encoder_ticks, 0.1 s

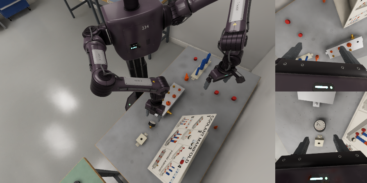R joints 92 6 -119 96 -75 -13 48, 440 -52 983, 21 -23 -95, 74 68 0, 70. L joints -36 128 29 113 -65 22 139, 443 321 1154, 0 0 -100, 0 -100 0, 110. Torso joints 891. Base. Camera 749 -150 1848, -52 6 -85, 31 94 -12
3096,2114,696,3135,1199,1899,2597,70,1639,3510,2373,3333,1310,2301,3632,110,891,0,0,2048

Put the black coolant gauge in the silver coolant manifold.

3124,1980,595,3101,1157,1888,2722,70,1641,3510,2374,3333,1309,2303,3632,110,890,0,0,2048
